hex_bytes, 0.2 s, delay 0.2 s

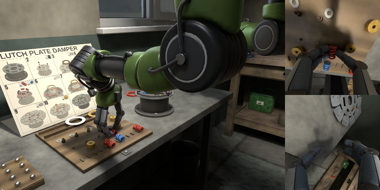R 280 199 1046, -16 79 59, -20 -61 76, 60, tips 0 -39 145, 12 38 146, -12 38 146. L -105 328 631, 0 100 0, 60 0 80, 15, tips 0 16 145, 12 -16 147, -12 -15 147. Base. Camera 347, 0 32 95, 100 1 0

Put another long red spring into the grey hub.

8008008008008008008518008008008008008008008008008A29AA6B77E17FB9F3FF4800800800800800800800800800800800800
